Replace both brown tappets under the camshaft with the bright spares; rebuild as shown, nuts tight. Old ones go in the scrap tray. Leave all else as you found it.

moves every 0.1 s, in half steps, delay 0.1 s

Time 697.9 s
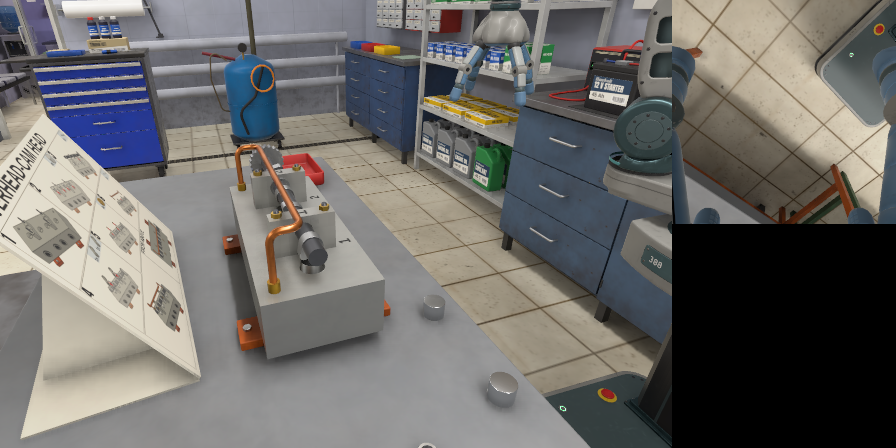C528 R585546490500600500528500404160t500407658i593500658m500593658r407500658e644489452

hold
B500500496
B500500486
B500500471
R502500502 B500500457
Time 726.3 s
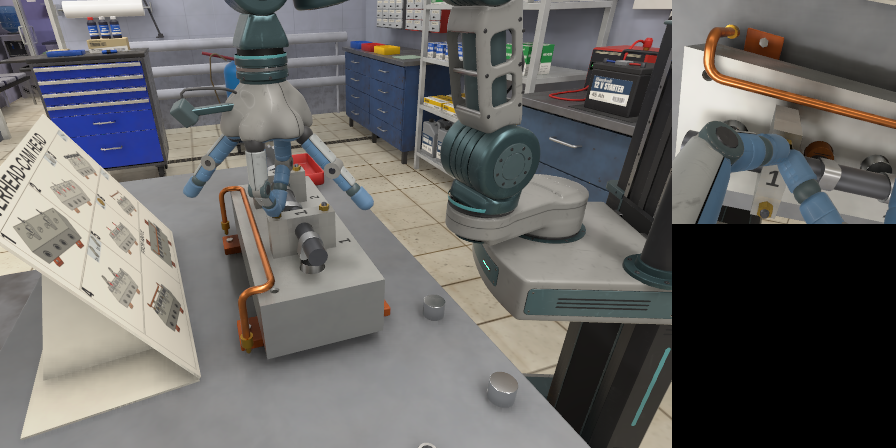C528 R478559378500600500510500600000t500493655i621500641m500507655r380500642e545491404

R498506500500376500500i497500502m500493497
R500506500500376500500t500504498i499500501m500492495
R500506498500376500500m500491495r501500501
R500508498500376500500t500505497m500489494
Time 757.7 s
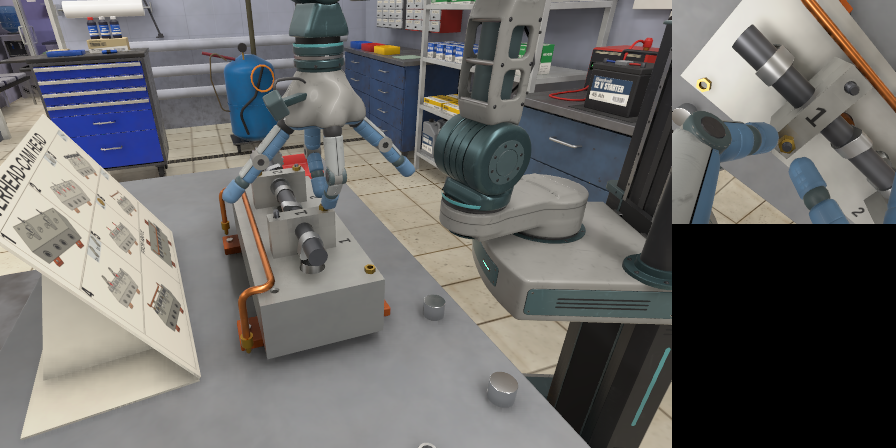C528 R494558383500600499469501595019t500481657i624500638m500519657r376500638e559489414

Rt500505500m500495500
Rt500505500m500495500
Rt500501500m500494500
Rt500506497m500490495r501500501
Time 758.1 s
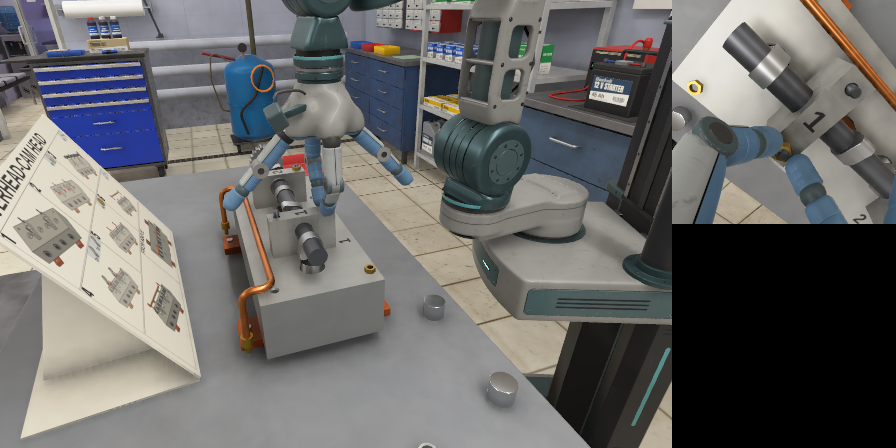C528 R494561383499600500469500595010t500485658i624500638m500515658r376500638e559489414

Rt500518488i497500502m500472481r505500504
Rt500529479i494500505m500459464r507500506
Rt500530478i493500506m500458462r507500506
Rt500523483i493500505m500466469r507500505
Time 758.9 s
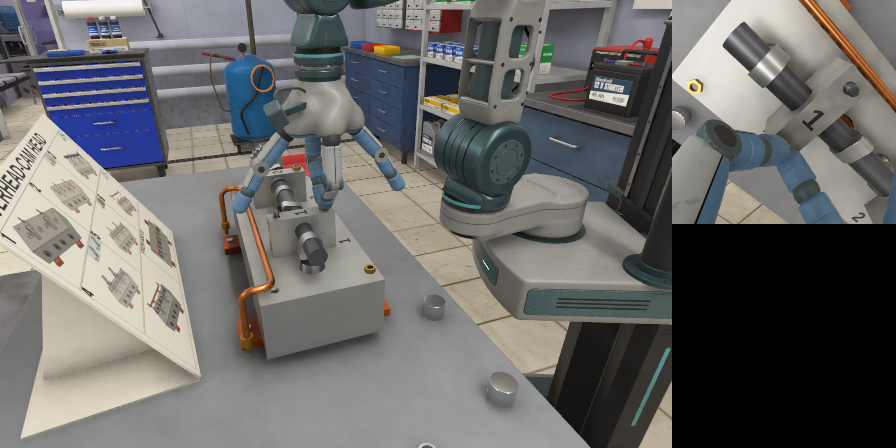C528 R494560383499600500469500595000t500492654i612500648m500506654r389500648e559489414

R502504498502472498500i493500504r507500504
R502504498502426498500i493500504r507500504
R502504498500390500500i493500504r506500503
R502504500500378500500i493500504r506500503
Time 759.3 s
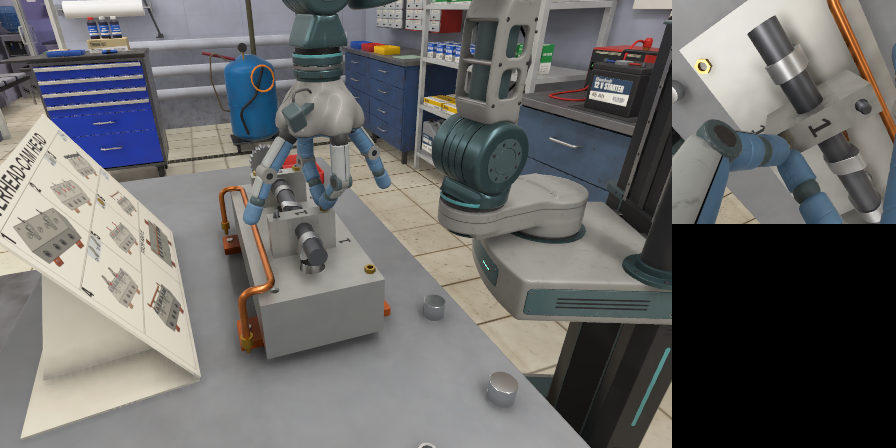C528 R494560383500600500439500579000t500492654i604500653m500506654r397500653e558489415

R502504500500376498500
R502504500502376498500
R502504500500376500500
R502504500500376500500
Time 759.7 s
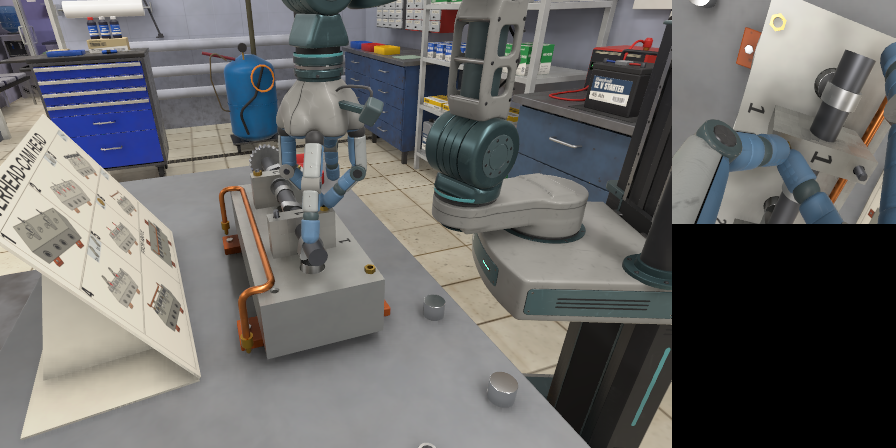C528 R494560383499600500401499513000t500492654i598500656m500506654r401500655e556489420

R500504500502376498500
R500504500502376498500
R500504500500378500500
R500504500500378500500
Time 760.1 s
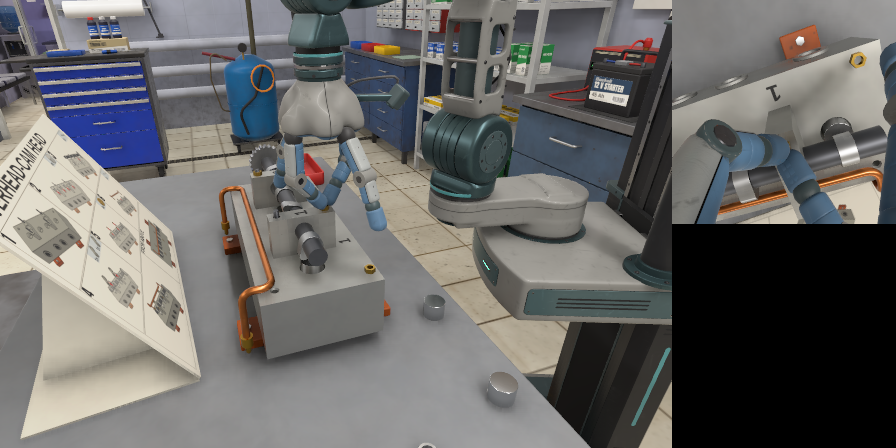C528 R494560383500600500437500423000t500492654i598500656m500506654r402500655e553489424

R500504500502376500500
R500504500502376500500
R498504500500376500500
R498504500500376500500
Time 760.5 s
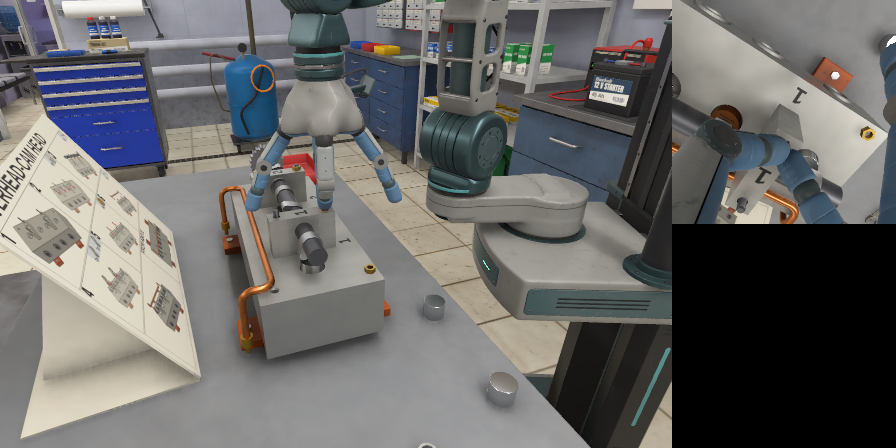C528 R494560383500600500521500402000t500492654i598500656m500506654r402500655e551489427

R498504500500378500500
R498504500500378502500
R498502498500376502500t500522483i502500498m500466469r498500499
R498500498500376500500t500510493i512500493m500482486r488500493
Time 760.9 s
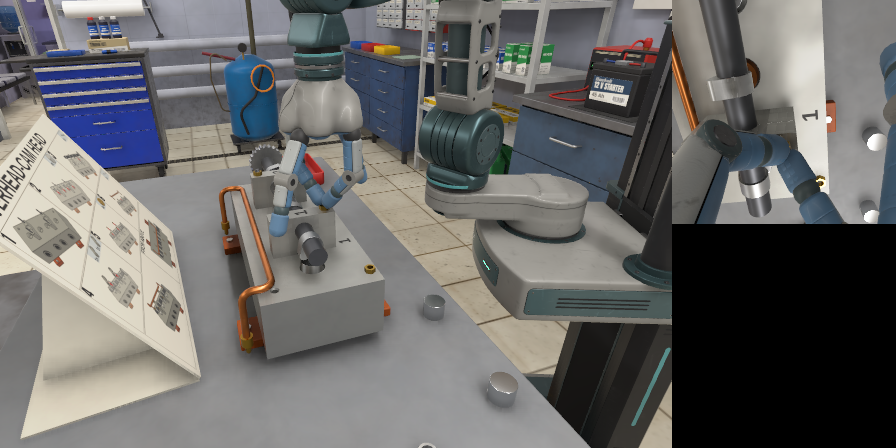C528 R494560383500600500589500455000t500492654i598500656m500506654r402500655e549489429

R498498498500430500500t500494501i519500488m500504500r479500486
R498496498498526502500t500489504i519500488m500513504
R500494498498596502500t500486505i514500490m500515504r487500491
R500496500500620500500t500492503i510500492r493500495
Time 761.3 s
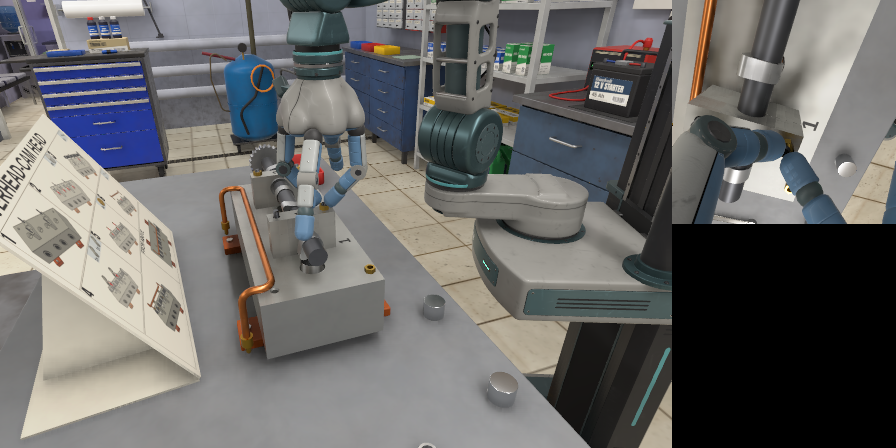C528 R494559383500600500596500474008t500485656i617500645m500512655r383500644e548489430

R500500500500622498500m500505501r495500496
R500500500500622500500t500501500m500501500r497500497
R500500502500622500500m500499500
R500500500500622500500
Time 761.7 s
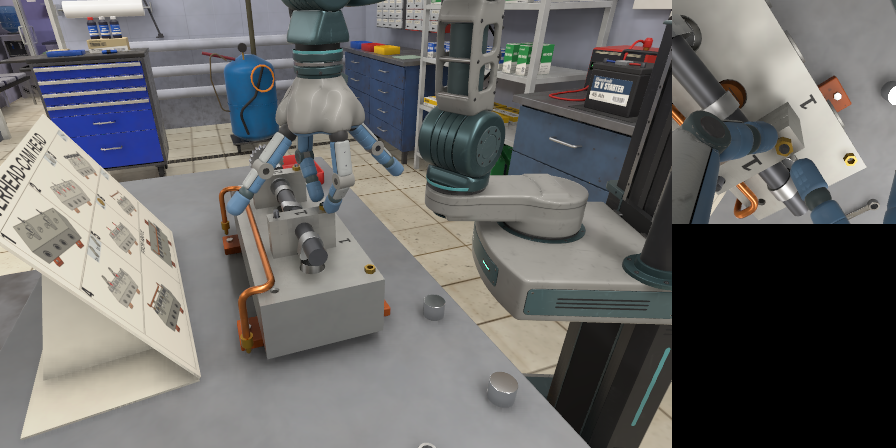C528 R494559383500600500540500408021t500480658i623500639m500521658r377500639e550489428

R500500500500620498500
R500500500500620498500
R500500500500622500500
R500500500500622500500
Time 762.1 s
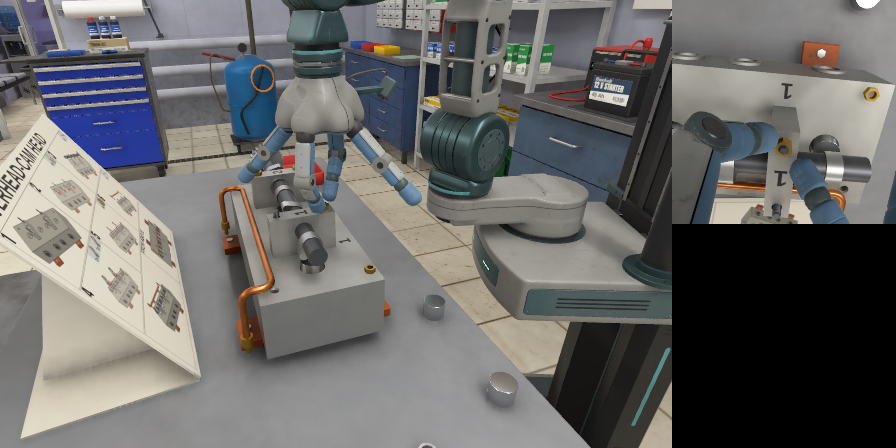C528 R494559383500600500453500412020t500481658i624500639m500520658r376500639e552489426

R500500500500620500500
R500500500500620500500
R500500500500622500500
R500500500500622500500
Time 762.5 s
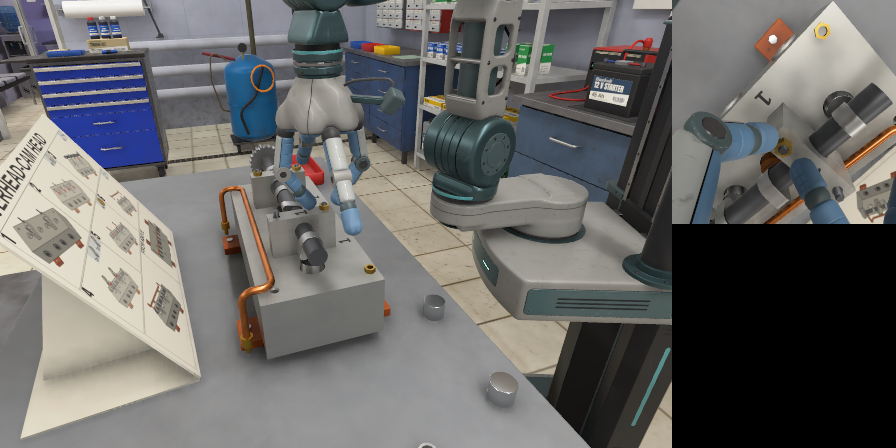C528 R494559383500600500402500481020t500481658i624500638m500520658r376500639e554489422

R500500500500622500500
R500500500500620500500
R500500500500620500500e511500485
R500500500500622500500
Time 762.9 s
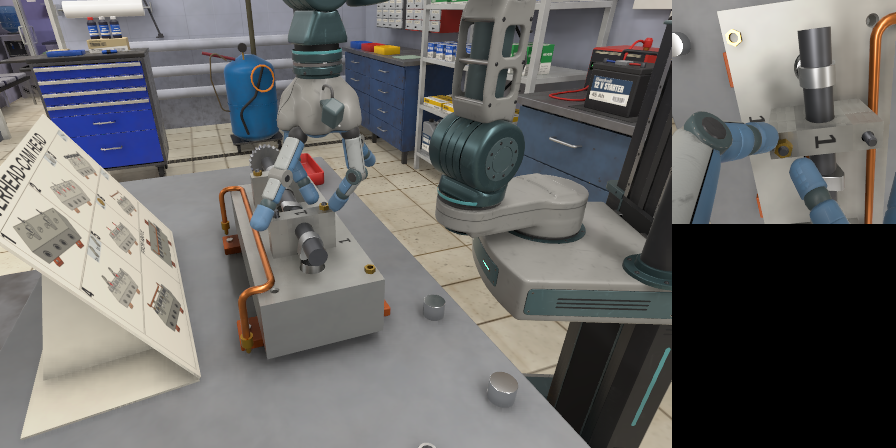C528 R494559383500600500424500565020t500481658i624500638m500520658r376500639e557489417

R500500502500622500500
R502504500500622502500
R500504500500620502500t500506500m500495500
R500502500500620500500
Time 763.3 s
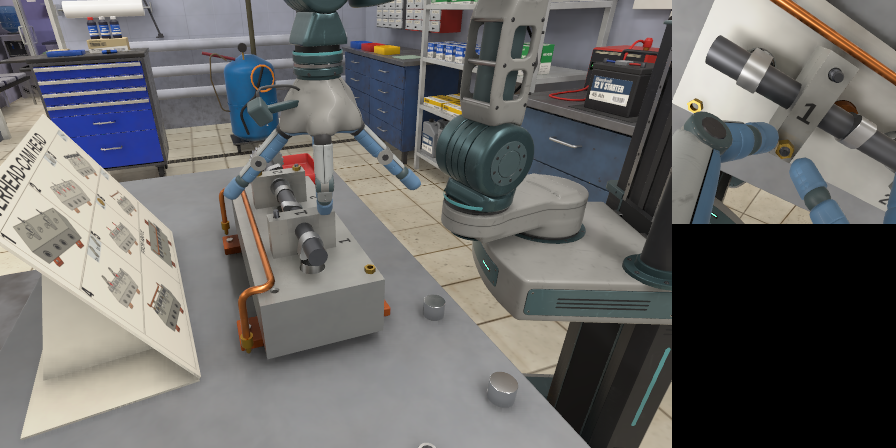C528 R494560383500600500504500600020t500481658i624500638m500520658r376500639e559489413

R500500500500594500500t500506500m500495500
R500500500500548500500t500506500m500495500
Rt500506500m500495500
Rt500502499m500498499
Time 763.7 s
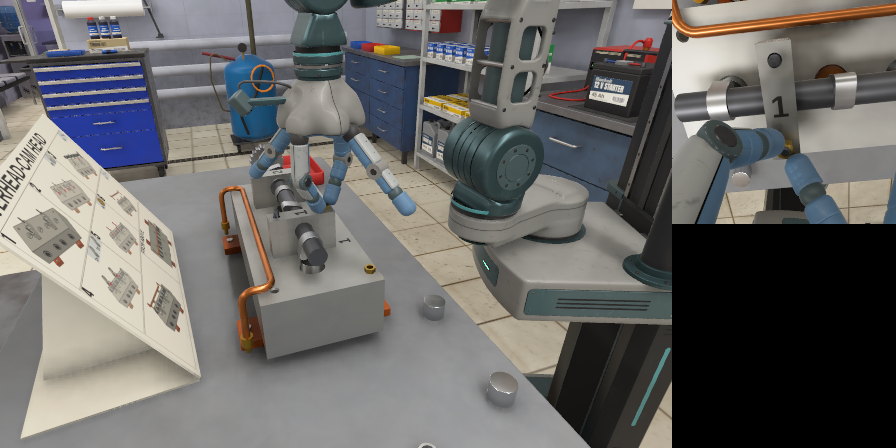C528 R494560383500600500555500583007t500488659i624500638m500514658r376500639e561489409

Rt500506496i499500501m500491495r501500501
R500502502500490500500t500508496i498500502m500489495
R500504500500450500500r502500502
R500506500500406500500i498500502r502500502
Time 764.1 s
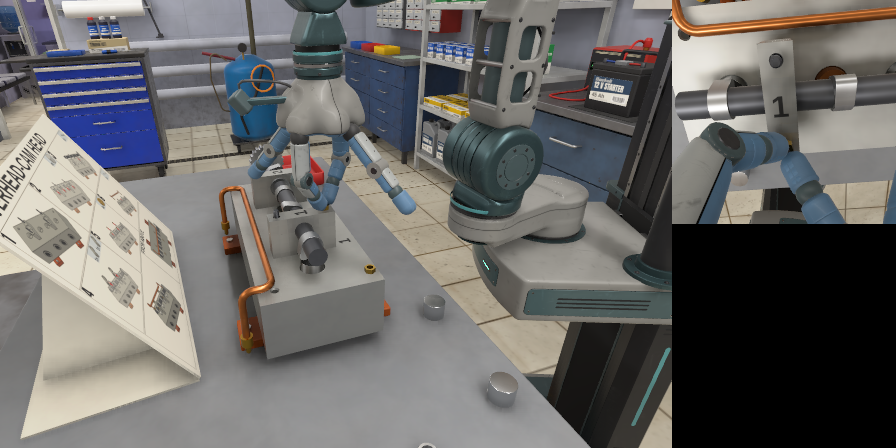C528 R494559383500600500549500587000t500493656i623500640m500508655r377500639e561489409

R500508500500382500500t500503498m500495497
R500508500500376500500t500504498i498500501m500493497r502500502
R500508500500376500500t500505498i498500501m500492496
R500508500502376500500t500506497i498500502m500491495
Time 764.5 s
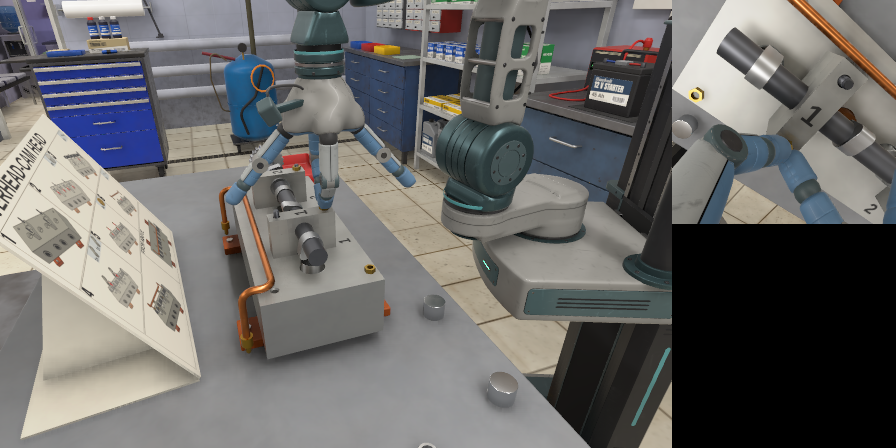C528 R494559383499600500469500595000t500494656i620500642m500508656r379500641e560489413

R498508500502376500500i495500504m500490494r501500501
R498508500500376498500t500507496m500489493r501500501
R498508500500376498500t500508496m500487493
R498508500500376500500t500509495i497500502m500486492r501500501
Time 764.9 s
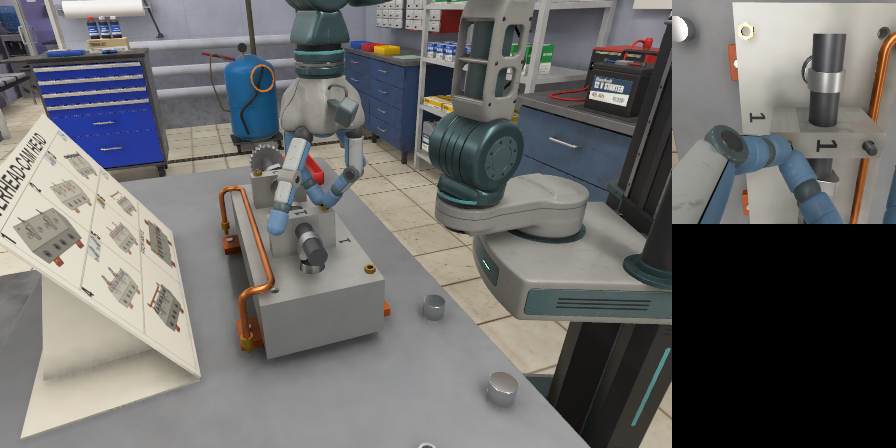C528 R494559383500600500406500535000t500494656i616500645m500508656r381500642e557489418

R498508500500376500500
R498508498500376500500t500510494i498500502m500484490r501500501
R498508498502376500500
R498508498502376500500t500512493i498500501m500482489r502500501
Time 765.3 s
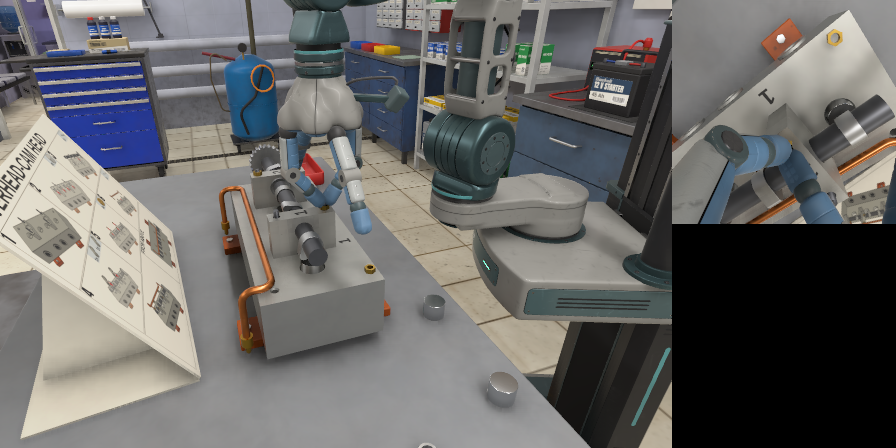C528 R494559383500600500414500448000t500494656i614500647m500508656r382500643e554489423

R498508498500376500500t500512492i501500499m500481487
R500508498500376500500t500513492m500480487r502500501
R500508498500376500500t500514491i498500501m500479486r506500504
R500508498500376500500m500478485
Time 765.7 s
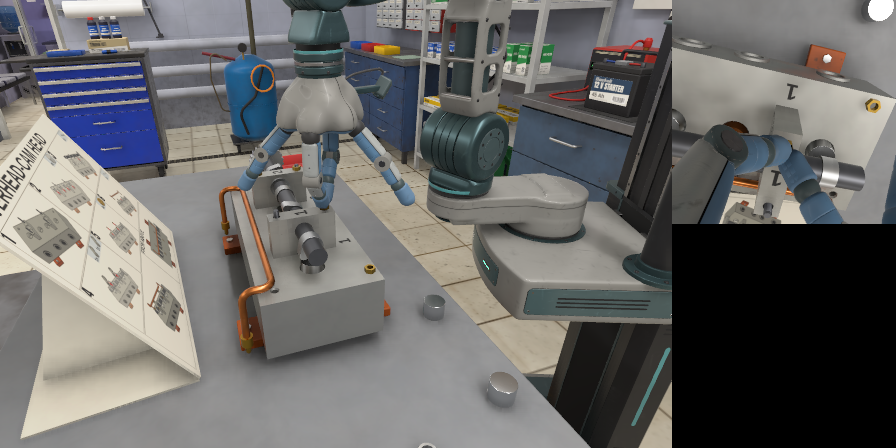C528 R494559383500600500487500401000t500494656i614500647m500508655r384500645e552489426

R500508498500376500500t500515490i496500503m500477484r505500504
R500508498502376500500t500516490i497500502m500476483r504500503
R500508498502376500500
R500508498500376500500t500517489m500475482r502500501
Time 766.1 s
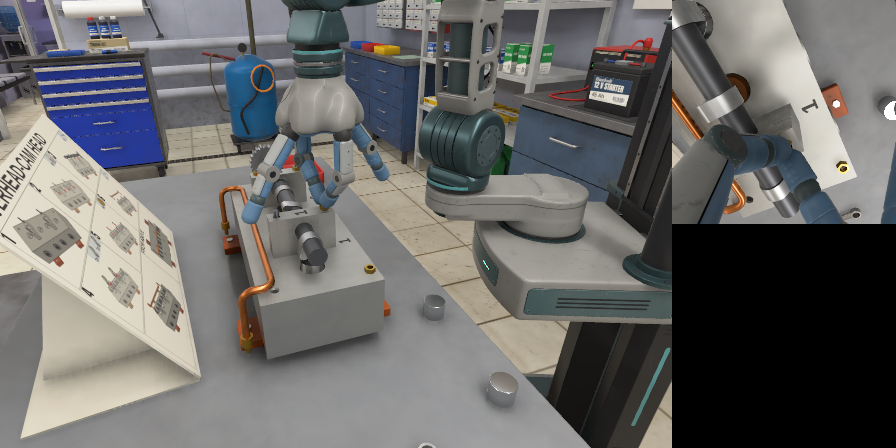C528 R494559383500600500569500428000t500494656i609500649m500507655r390500649e550489429

R500506498500376500500t500510493i503500498m500483488r498500498
R502504498500392500500t500497498i510500492m500499497r490500493
R502502500500476500500t500488502i514500490m500511502r488500491
R500500500500566500500t500487502i511500491m500513503r489500491
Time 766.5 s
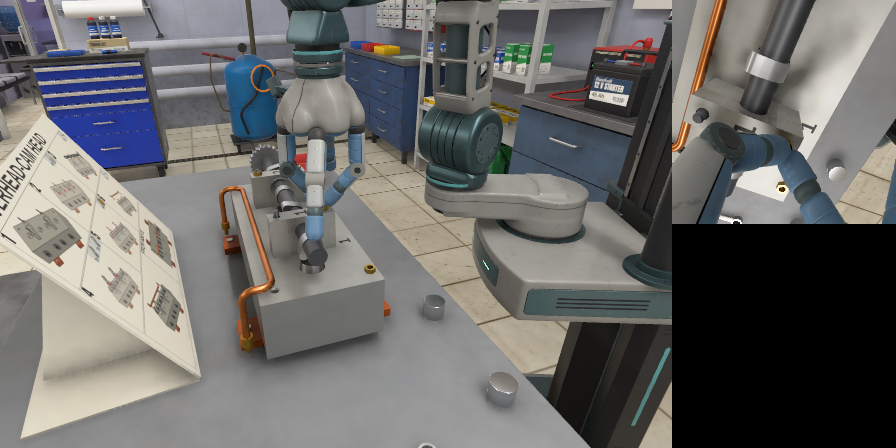C528 R494559383500600500600500497000t500492654i614500646m500507654r385500646e548489430

R500498500500612500500t500487503i507500494m500513504r493500494
R500498500500622500500t500495501m500506502
R500500500500622500500t500499500
R500500500500622500500t500501500
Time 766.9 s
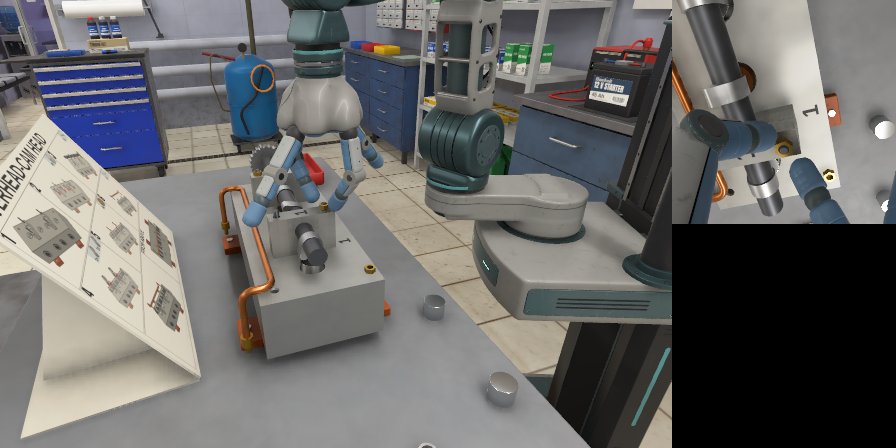C528 R494559383500600500568500427022t500479658i624500639m500520658r376500639e549489429

R500500500500622500500t500501500
R500500500500622500500t500501500m500499500
R500500500500622500500
R500500500498620500500
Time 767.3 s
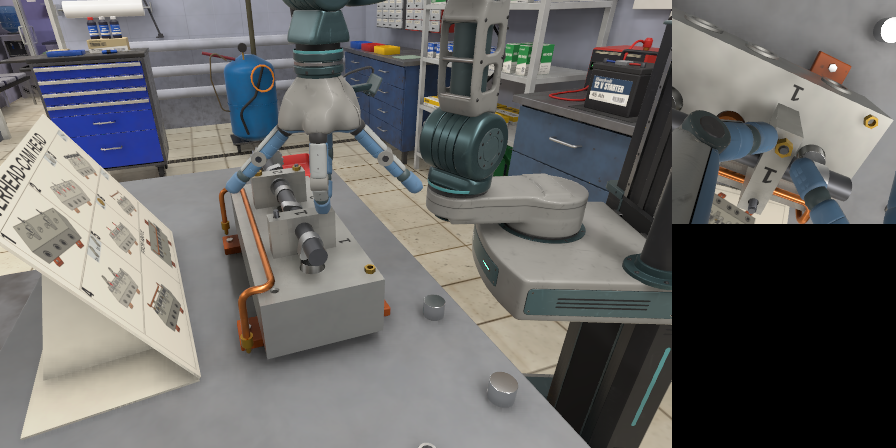C528 R494559383500600500485500401020t500480657i624500639m500520658r376500638e551489427

R500500500498620500500
R500500500500622498500
R500500500500622498500
R500500500500622500500e507500488
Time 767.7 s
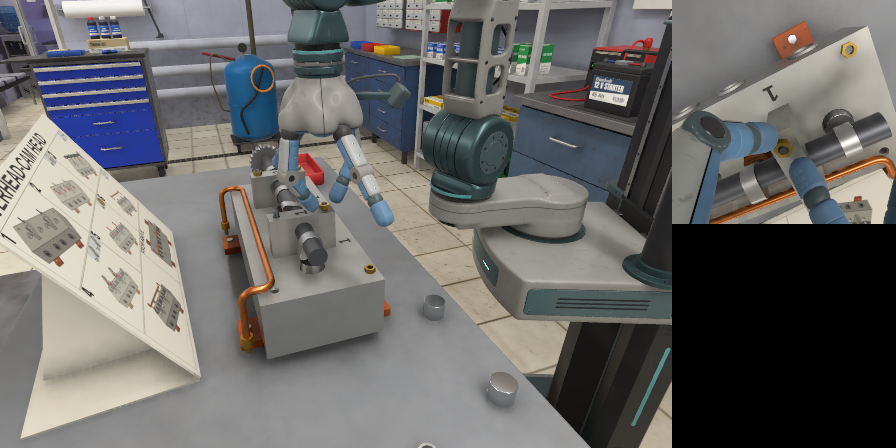C528 R494559383500600500413500450020t500480657i624500639m500519658r376500638e554489423

R500500500500620500500
R500500500500620500500
R500500500500622500500
R500500500500622500500
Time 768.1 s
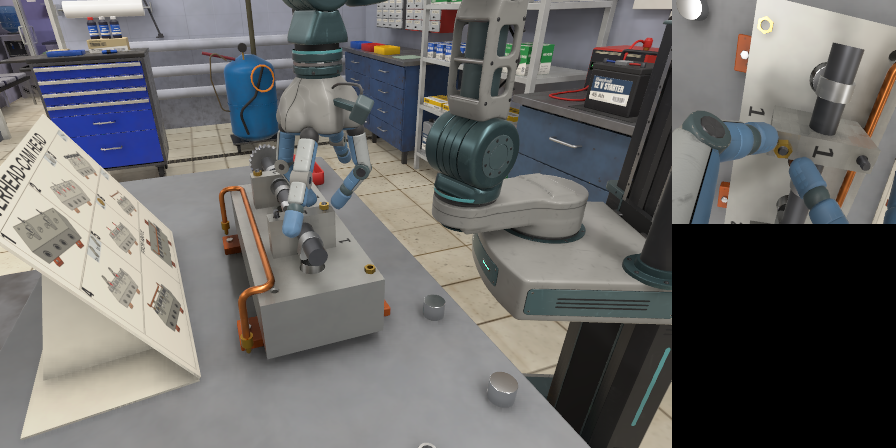C528 R494559383500600500403500525020t500480657i624500639m500519658r376500638e556489420

R500500502500622500500
R500500500500620500500
R500502500500620500500
R500504500500622500500t500505500m500494500
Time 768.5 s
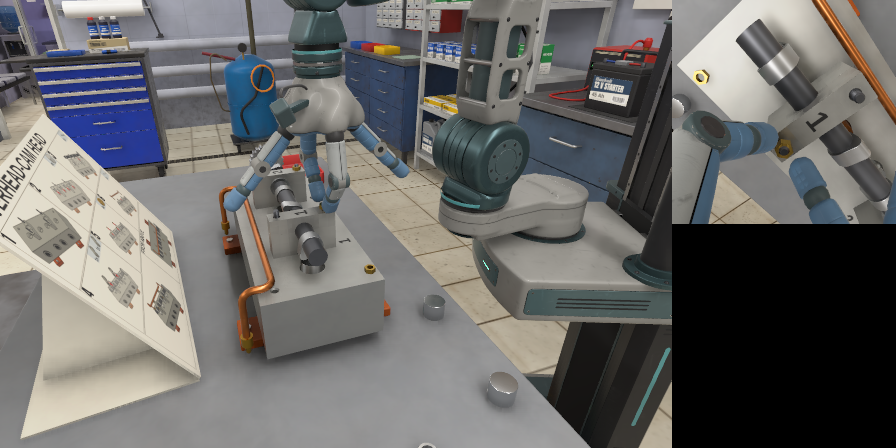C528 R494559383500600500460500592020t500480657i624500639m500519658r376500638e558489415

R500504500500622502500
R502502500500612502500t500505500m500494500
R502500500500572500500t500505500m500499499
Rt500505500
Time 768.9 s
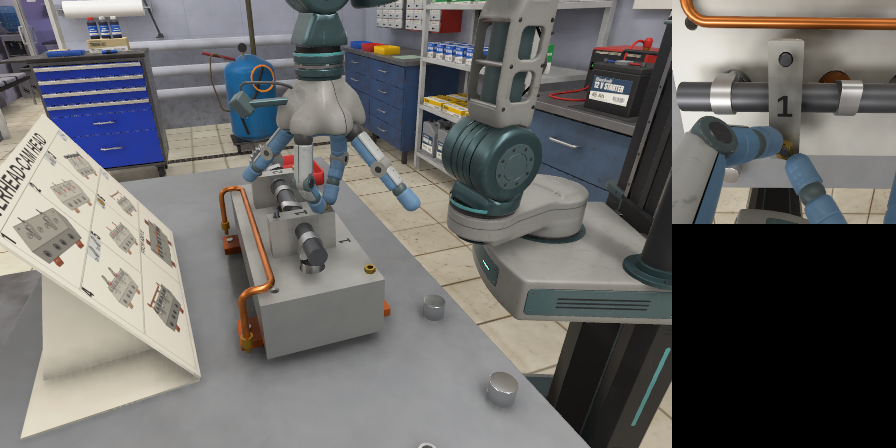C528 R494560383500600500544500590011t500485657i624500639m500515658r376500638e561489409

Rt500505497m500489495
Rt500517489i497500502m500470481r503500503
Rt500521484i494500505m500463474r506500505
Rt500515490i493500506m500475482r507500506
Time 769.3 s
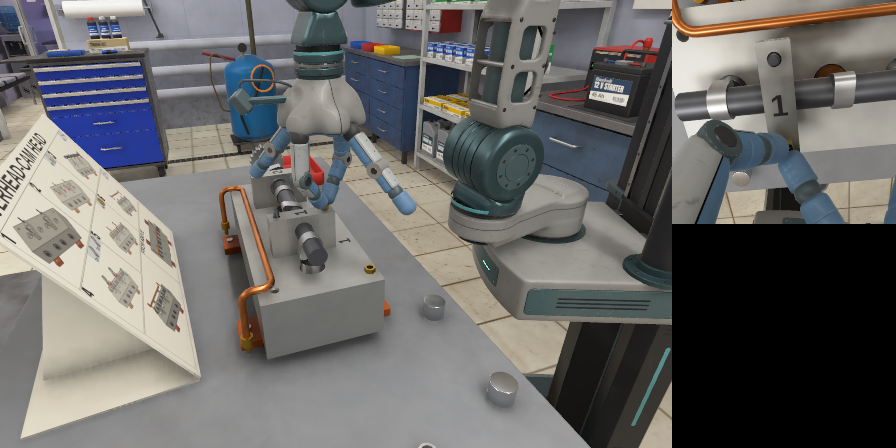C528 R494559383500600500555500584000t500493654i622500640m500507654r377500639e561489409

R498504500500492500500i493500505m500475482r506500505
R498504498500450500500t500515490i493500505m500474481r507500505
R498506498500404500500t500516490i493500505m500473480r506500505
R498506498500382500500t500516489i493500505m500472479r506500504
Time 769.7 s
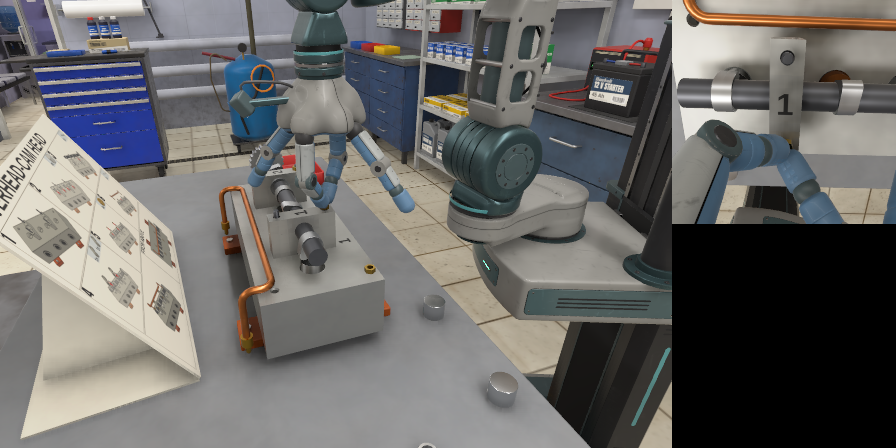C528 R494559383500600500534500594000t500492654i614500646m500506654r385500646e561489409

R498506498500376500500t500517488i493500504m500472478r505500503
R498506498500376500500t500518488i494500504m500471477r502500501
R498506498500376500500t500518487m500470476r504500502
R498506498500376500500t500519487i497500502m500469475r505500503
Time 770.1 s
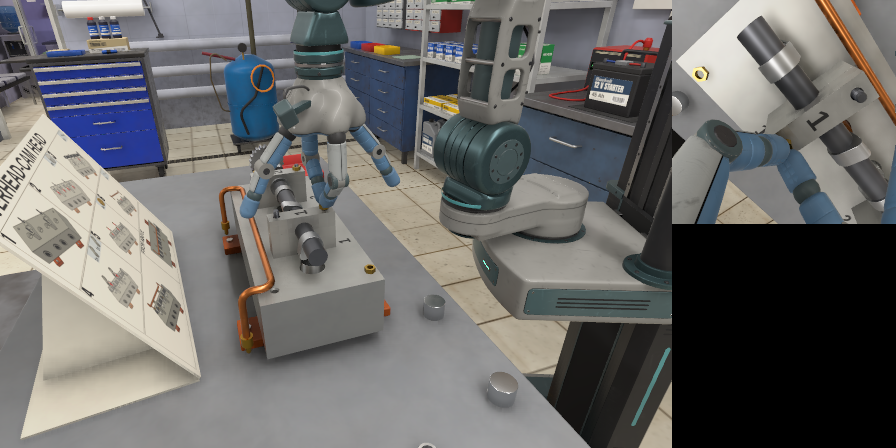C528 R494559383500600501458499591000t500492654i607500651m500506654r391500649e559489414

R500506498500376498500t500520486i497500501m500468474r506500503e482500531
R500506498500376498500m500467473r505500503
R500506498500376498500t500521485i498500501m500467472
R500506498500376500500t500521484m500466470r502500501
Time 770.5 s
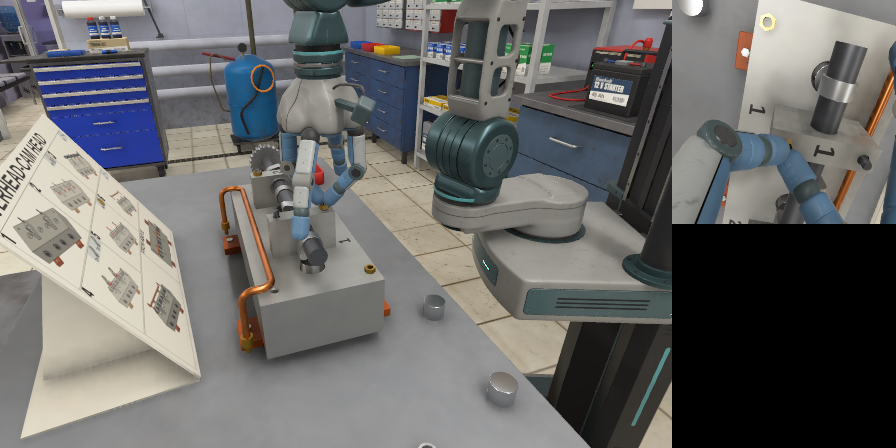C528 R494559383500600500403500524000t500492654i603500653m500506654r396500652e556489420

R502506498500376500500
R502506498500376498500t500523483i498500501m500464468r502500501
R502506498502376498500m500464467r502500501
R502506498502376500500t500524482i497500501m500463466r502500501
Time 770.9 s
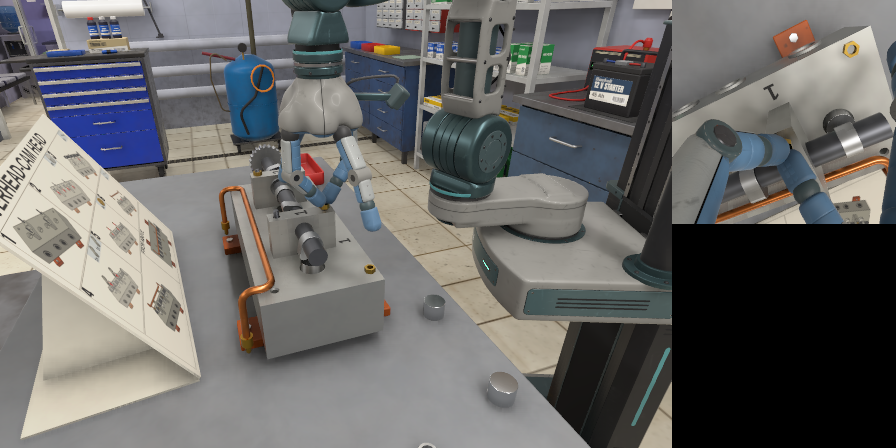C528 R494559383500600500428500431000t500492654i602500654m500506654r399500654e553489424

R502508500500376500500t500524481m500462465r502500501
R502506500500376498500t500525481i498500501m500462464r502500501
R502506500502376498500r502500501
R502508500502376500500i499500501r502500501
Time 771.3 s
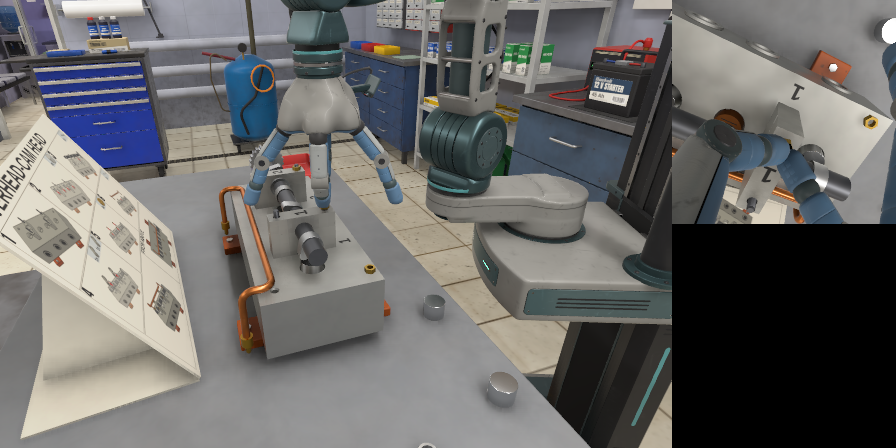C528 R494559383500600500509500400000t500492654i599500655m500506654r401500655e551489427

R502508500500376500500i499500501
R500508500500376500500
R500506500502376500500
R500506500502376500500t500517487i506500497m500471476r494500497
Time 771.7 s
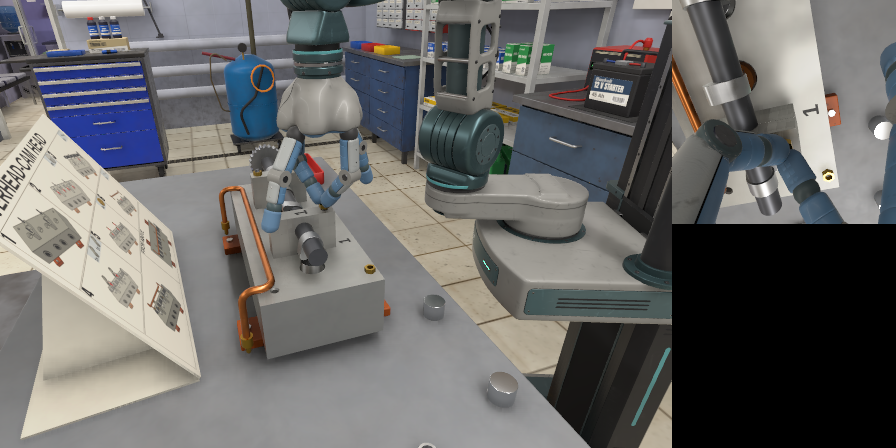C528 R494559383500600500584500445000t500492654i598500656m500506654r402500655e549489429

R500504502500392500500t500502498i515500491m500493494r485500491
R498502502498476500500t500490503i524500483m500511503r476500484
R498498500500566502500t500489504m500514504
R500498500500612500500t500489504i513500490r487500490
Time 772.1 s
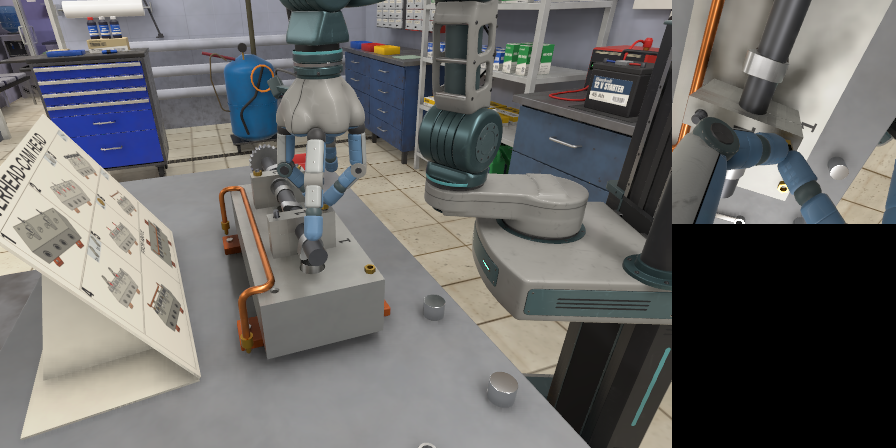C528 R494559383500600500599500484002t500488655i615500645m500509654r385500645e548490431

R502500498500622500500m500510503
R500500500500622500500t500499500m500503501
R500500500500622500500
R500500500500622500500
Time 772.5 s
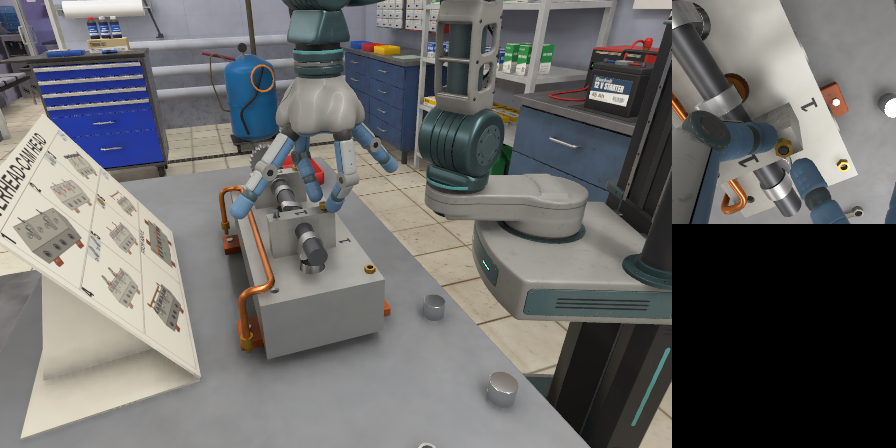C528 R494559383500600500550500413021t500480657i624500638m500520658r376500638e550489429

R500500500500622500500
R500500500500622500500
R500500500500620498500
R500500500498620498500
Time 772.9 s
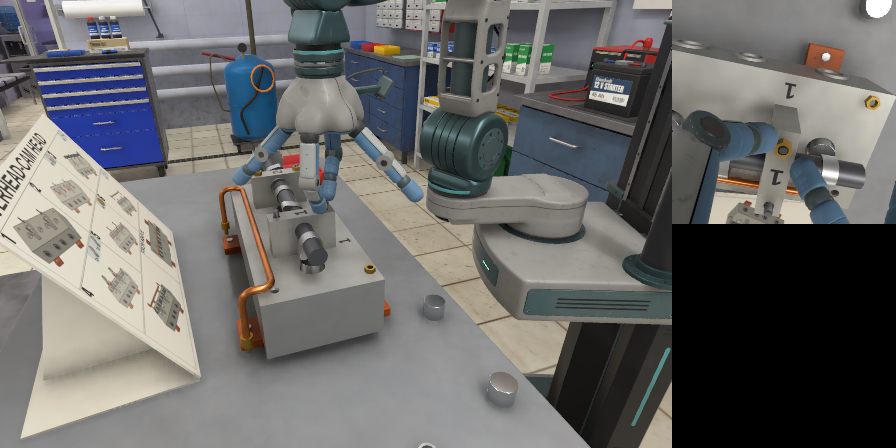C528 R494559383500600500463500407020t500480657i624500638m500520658r376500638e552489426

R500500500498622500500
R500500500500622500500
R500500500500620500500
R500500502500620500500
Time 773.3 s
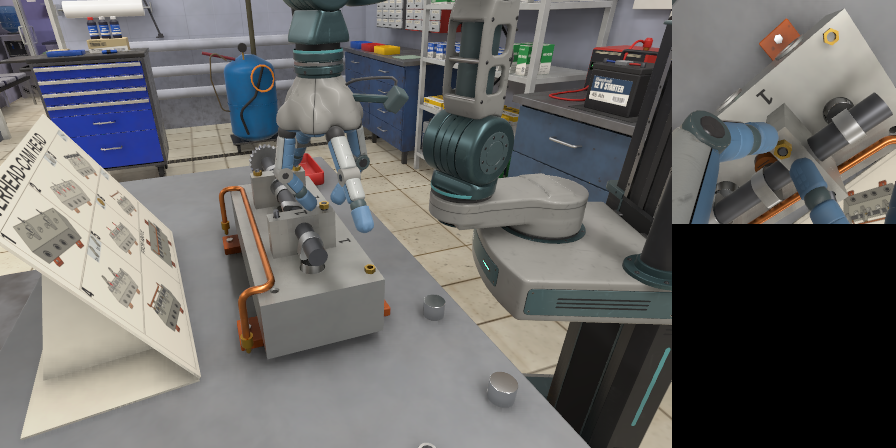C528 R494559383500600500404500471020t500480657i624500638m500520658r376500638e554489423

R500500502500622500500
R500500500500622500500
R500500500500622500500
R500500500500620500500
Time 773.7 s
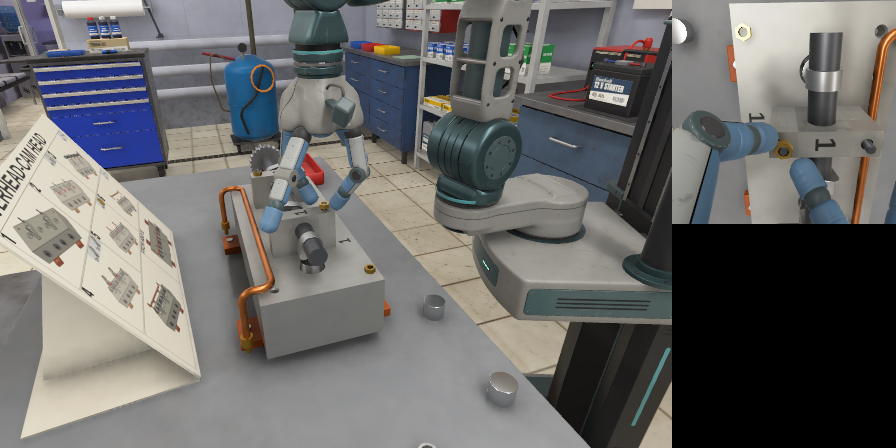C528 R494559383500600500417500556020t500480657i624500638m500520658r376500638e557489419

R500500500500620500500
R500502500500622500500
R500504500500622500500t500504500m500494500
R500504500500620500500
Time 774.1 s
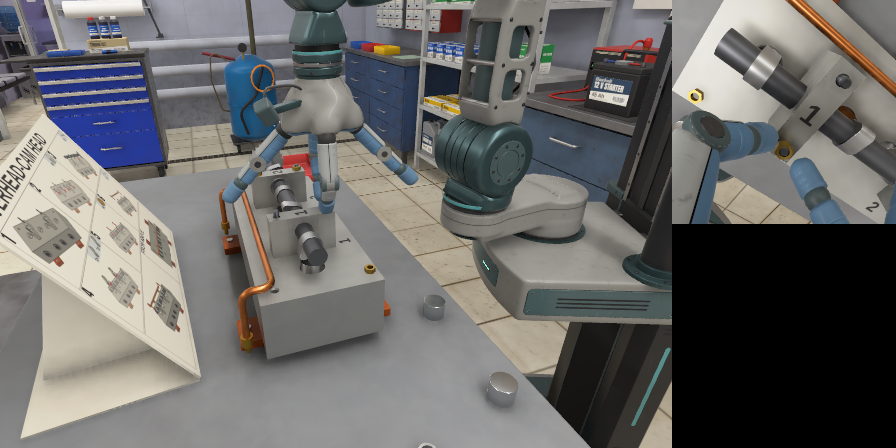C528 R494559383500600500492500600020t500481657i624500638m500520658r376500638e559489413

R500502500500612500500t500504500
R500500500500572502500t500505500m500494499
R500500500500528502500m500500499
Rt500505500
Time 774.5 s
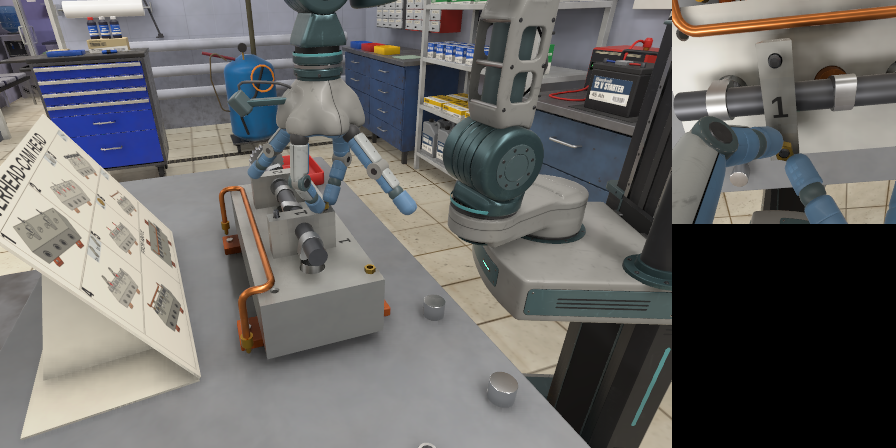C528 R494560383500600500555500584010t500486658i624500638m500515658r376500638e561489409

R500500500t500511493i497500502m500480489r502500502
Rt500522484i494500505m500462474r505500504
R500502502500472500500t500530476i493500506m500453459r507500506
R500506500500424500500t500523483i493500505m500463467r507500506
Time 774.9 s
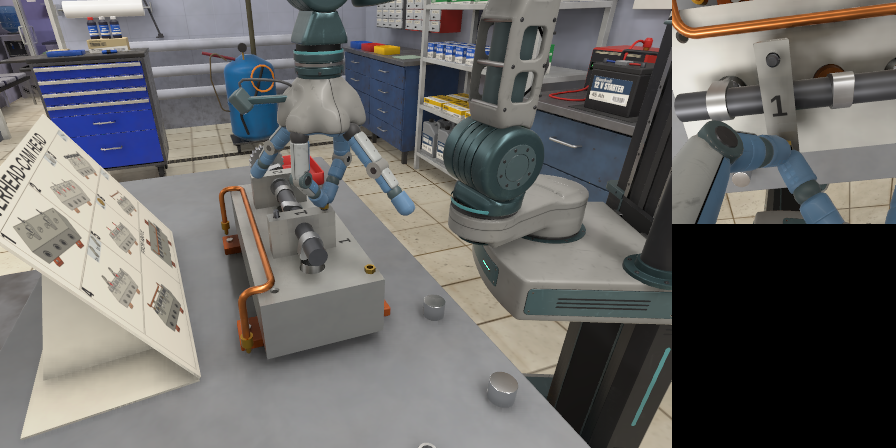C528 R494559383500600500553500585000t500493654i620500641m500507654r379500641e561489409

R500506498500390500500t500524482i493500505m500463466r507500505
R500508498500378500500t500524481i493500505m500462464r507500505e484500531
R500508498500376500500i493500505r507500505
R500508498500376498500i493500505r507500505
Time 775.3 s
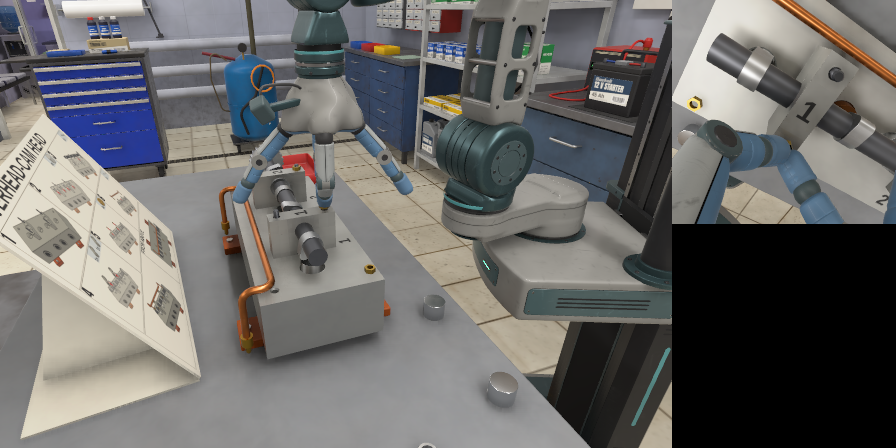C528 R494559383499600500479500598000t500493654i612500647m500507654r387500647e560489413

R500508498502376498500i493500504r507500505
R500508498500376500500i493500504r507500504
R500508498500376500500i492500504r504500502
R500508498500376498500i493500504
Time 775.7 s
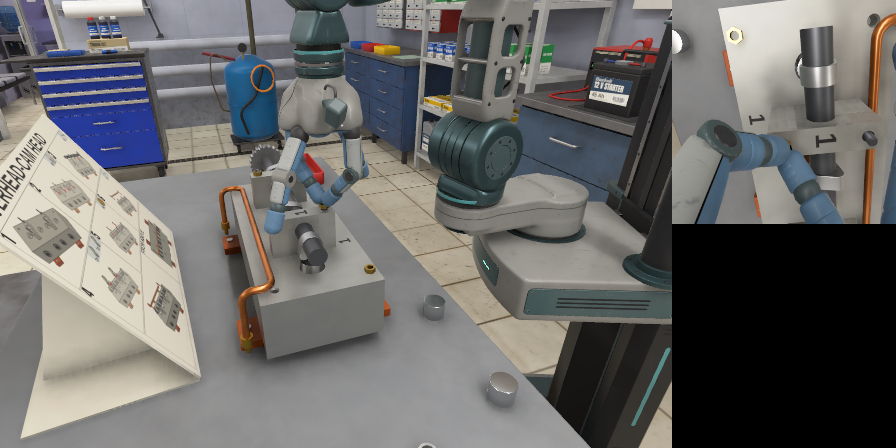C528 R494559383499600500411499545000t500493654i604500652m500507654r395500653e557489418

R500508498502376498500r503500501
R500508498500376500500r504500502
R500508498500376500500i498500501r505500502
R500508498500376500500
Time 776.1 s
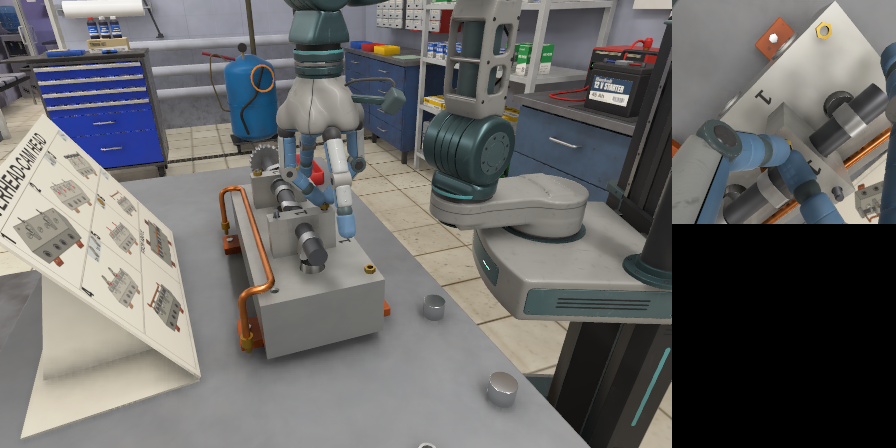C528 R494559383499600500409499458000t500492654i598500656m500507654r399500654e554489423

R500508498502376500500
R500508498502376500500
R500508500502376500500
R500508500500376500500
